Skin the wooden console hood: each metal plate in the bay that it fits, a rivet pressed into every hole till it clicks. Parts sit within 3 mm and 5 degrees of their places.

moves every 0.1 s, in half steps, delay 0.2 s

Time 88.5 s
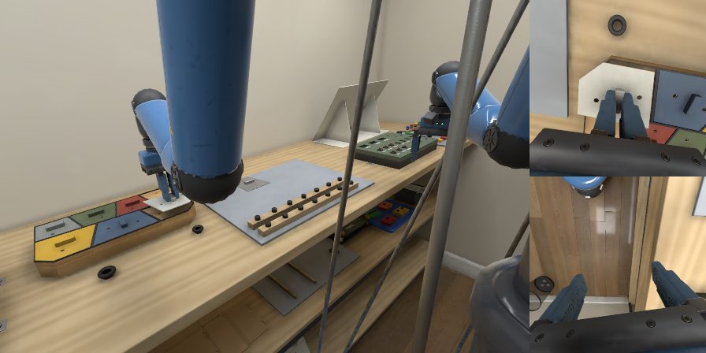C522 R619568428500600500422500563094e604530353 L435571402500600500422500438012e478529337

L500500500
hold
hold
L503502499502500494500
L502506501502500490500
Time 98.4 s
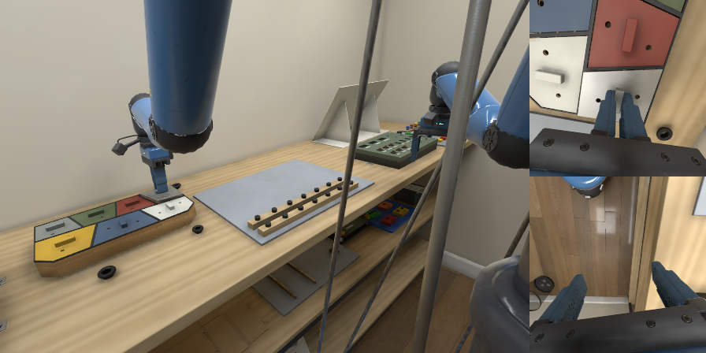C522 R619568429500600500422500563094e604530353 L422574423500600493438505578012e465516359

L499504502506500500500
L499504502509500499500
L500504500509500499500
L501504498
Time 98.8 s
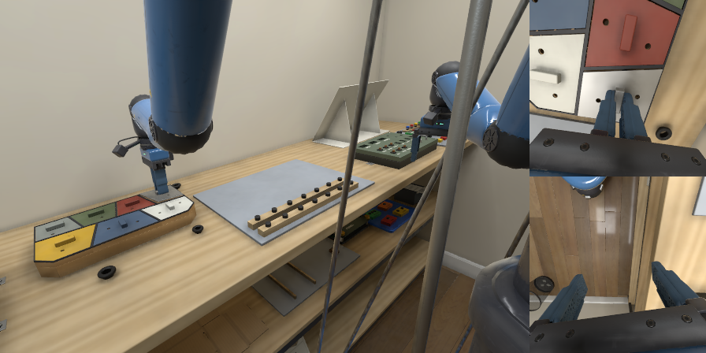C522 R619568429500600500422500563094e604530353 L422575423500600496438503578012e465516359

L501504498503500499500
L501502498502500501500
hold
hold
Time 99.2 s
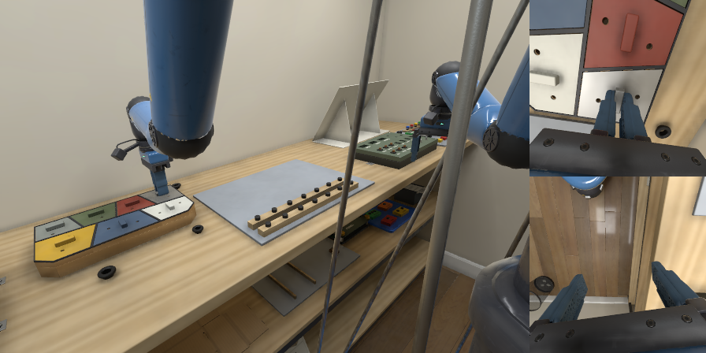C522 R619568429500600500422500563094e604530353 L422576423500600500438500578012e465518356

hold
L500502500500500500510
L500500500
hold
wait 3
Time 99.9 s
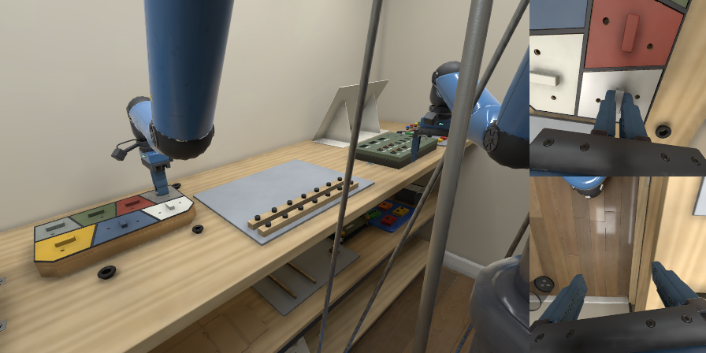C522 R619568429500600500422500563094e604530353 L422576423500600500438500578016e465518356

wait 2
L500494500
L501486498500500500508
L506478496500498500500
L519474490500494500500
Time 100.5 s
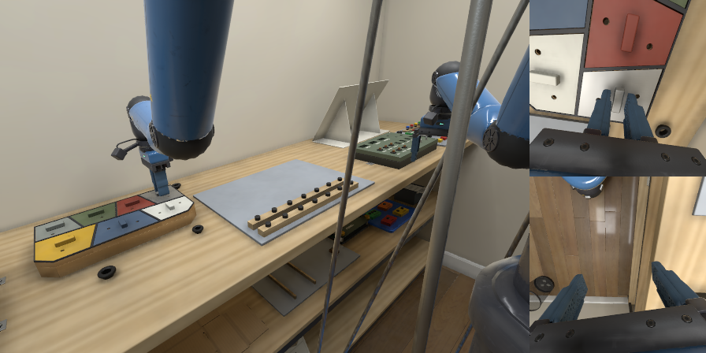C522 R619568429500600500422500563094e604530353 L422575423500600500438500578022e465518356

L543482475500488500500
L569492461500480500500
L593498448500472500500
L609500439500468500500
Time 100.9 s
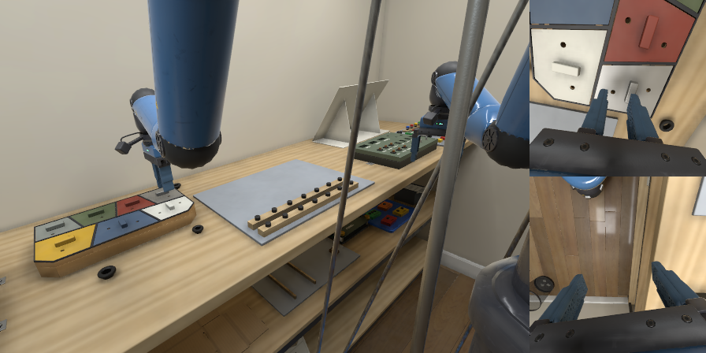C522 R619568429500600500422500563094e604530353 L428571419500600500432500574030e469521353

L617500434499466497500
L618500432499464497500
L618502432498464499500
L620502433498466499500
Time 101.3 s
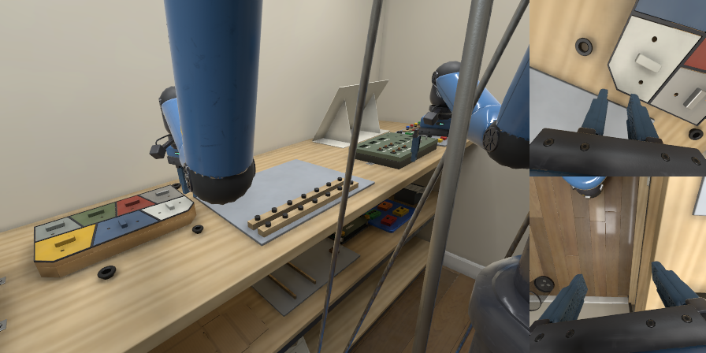C522 R619568429500600500422500563094e604530353 L452570406500600501417499555030e482529337

L620502433499466497500
L617502434501464498500
L609506439501468498500
L596512445499472497500
